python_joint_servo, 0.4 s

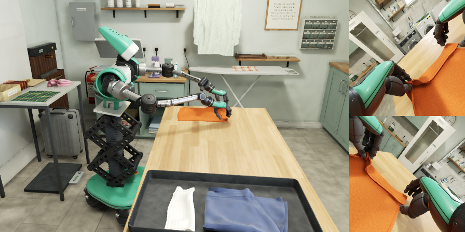R joints 78 26 -64 60 50 -39 18, 769 -127 184, 33 9 -94, 89 29 34, 36, tips 15 21 124, 21 72 126, 4 73 125, -13 73 122, -28 74 109. L joints 96 19 -98 54 60 -30 39, 776 62 193, 33 -9 -94, -90 28 -34, 1, tips 14 -36 125, 21 -54 126, 1 -50 126, -13 -47 121, -28 -49 109. Torso joints 218. Base. Camera 672 -1921 879, -12 92 -37, 99 13 0
right.servo_j([1.367, 0.450, -1.110, 1.047, 0.868, -0.689, 0.309])
right.gripper.move(0.036)
right.move_thumb(0.015, 0.021, 0.124)
right.move_index(0.021, 0.072, 0.126)
right.move_middle(0.004, 0.073, 0.125)
right.move_ring(-0.013, 0.073, 0.122)
right.move_little(-0.028, 0.074, 0.109)
left.servo_j([1.684, 0.327, -1.705, 0.948, 1.052, -0.530, 0.681])
left.gripper.move(0.001)
left.move_thumb(0.014, -0.036, 0.125)
left.move_index(0.021, -0.054, 0.126)
left.move_middle(0.001, -0.050, 0.126)
left.move_ring(-0.013, -0.047, 0.121)
left.move_little(-0.028, -0.049, 0.109)
torso.move(0.218)
base.move(0.000, 0.000, 0.000)

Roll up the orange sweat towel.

right.servo_j([1.368, 0.444, -1.110, 1.036, 0.872, -0.686, 0.303])
left.servo_j([1.686, 0.362, -1.706, 1.008, 1.010, -0.542, 0.729])
left.gripper.move(0.000)
left.move_thumb(0.019, -0.073, 0.108)
left.move_index(0.019, -0.033, 0.117)
left.move_middle(0.005, -0.039, 0.120)
left.move_ring(-0.013, -0.047, 0.122)
base.move(0.006, -0.002, 0.000)
